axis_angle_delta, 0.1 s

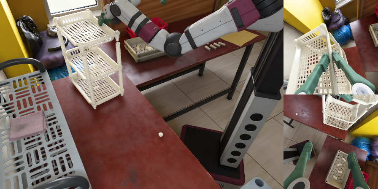R 460 -149 394, 29 41 -86, 81 -59 -1, 100. L 651 51 342, 71 -31 -63, -58 -77 -27, 8. Camera 251 887 763, 19 -70 -69, -97 -26 0

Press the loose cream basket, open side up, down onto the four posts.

right position: 0.0 0.0 0.0
left position: 0.0 0.0 -0.5; rotation: -0.05 0.69 0.72 0.2; gripper: 0.0
